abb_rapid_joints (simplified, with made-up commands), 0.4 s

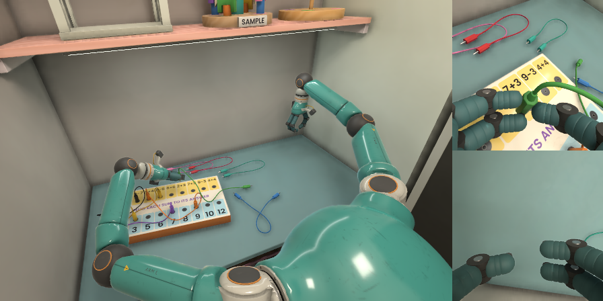R joints 116 78 -56 58 87 -112 -84, 601 -454 174, 0 1 -100, -3 100 1, 22, tips 0 -20 129, 12 19 131, -12 19 131. L joints 94 63 -39 75 115 -72 59, 659 142 126, 16 -77 -62, -88 -39 26, 6, tips 0 12 130, 12 -13 130, -12 -8 129. Torso joints 301. Base. Camera -77 373 716, 72 -44 -54, -55 -84 -4
T_ROB_R: MoveAbsJ [115.9,78.1,-56.0,58.4,87.5,-111.6,-83.7], v10, fine, tool0;
T_ROB_R: g_MoveTo 22.4;
T_ROB_R: Set_thumb [0.0,-20.5,129.4];
T_ROB_R: Set_index [11.5,19.0,130.7];
T_ROB_R: Set_middle [-11.5,19.0,130.7];
T_ROB_L: MoveAbsJ [94.3,63.0,-38.7,74.6,114.8,-71.9,58.8], v10, fine, tool0;
T_ROB_L: g_MoveTo 5.5;
T_ROB_L: Set_thumb [0.0,12.3,129.8];
T_ROB_L: Set_index [11.5,-12.9,130.3];
T_ROB_L: Set_middle [-11.5,-7.7,129.5];
Set_torso [301.1];
Set_base [0.0,0.0,0.0];

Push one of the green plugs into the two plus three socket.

T_ROB_R: g_MoveTo 22.2;
T_ROB_R: Set_thumb [0.0,-19.7,128.8];
T_ROB_R: Set_index [11.5,19.2,130.8];
T_ROB_R: Set_middle [-11.5,19.2,130.8];
T_ROB_L: MoveAbsJ [89.2,61.3,-38.5,74.7,113.5,-68.7,55.2], v150, fine, tool0;
T_ROB_L: g_MoveTo 2.0;
T_ROB_L: Set_thumb [0.0,9.8,128.5];
T_ROB_L: Set_index [11.5,-10.7,129.3];
T_ROB_L: Set_middle [-11.5,-7.9,129.5];
